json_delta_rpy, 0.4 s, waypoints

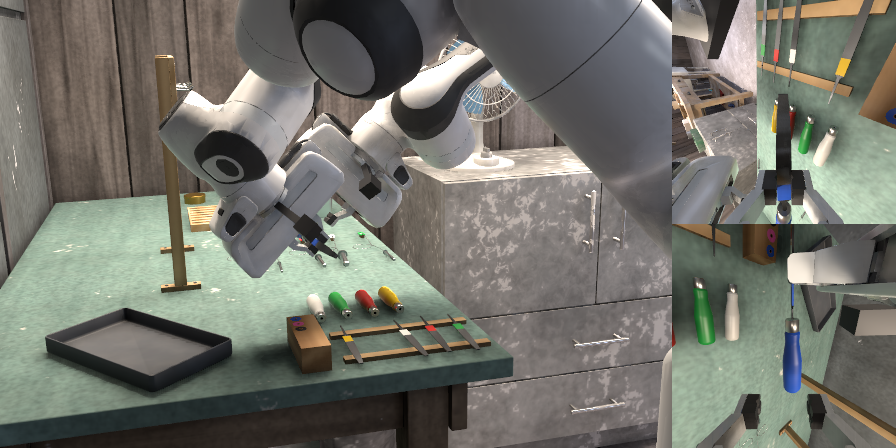R 721 85 161, 36 61 -71, 35 61 71, 39. L 660 175 135, -31 -61 -73, 36 64 -68, 11. Camera -42 993 424, 61 -76 -24, -78 -62 -3

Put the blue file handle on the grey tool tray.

{"right": {"position": {"x": -20.3, "y": -36.3, "z": 41.5}, "rotation": {"roll": -0.1, "pitch": 0.2, "yaw": 0.1}}, "left": {"position": {"x": 32.6, "y": 61.0, "z": -2.4}, "rotation": {"roll": 10.3, "pitch": -5.7, "yaw": 8.1}, "grip": 0.00}}
